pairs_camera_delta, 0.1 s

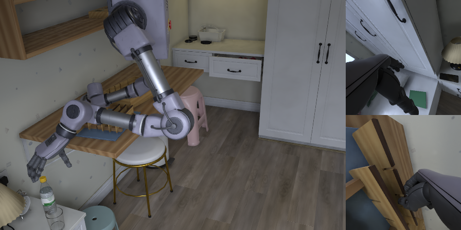R -446 -17 1944, 21 47 86, -97 -2 25, 0, tips 15 41 124, 21 55 125, 5 54 125, -11 40 61, -27 37 55. L -401 179 1169, -2 89 46, 87 -21 45, 96, tips 15 12 123, 26 -105 124, 5 -106 125, -16 -106 122, -40 -102 103. Base. Camera 1757, -4 -90 -44

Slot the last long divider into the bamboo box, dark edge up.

R: position x=+0 y=+0 z=+0 thumb thumb_x=+6 thumb_y=+31 thumb_z=-16 index index_x=-1 index_y=-18 index_z=-8 middle middle_x=+0 middle_y=-16 middle_z=-9 ring ring_x=+0 ring_y=+0 ring_z=+0 little little_x=+0 little_y=+0 little_z=+0 | L: position x=+0 y=+0 z=+0 | base forward=+0 left=+0 turn_left=+0.0
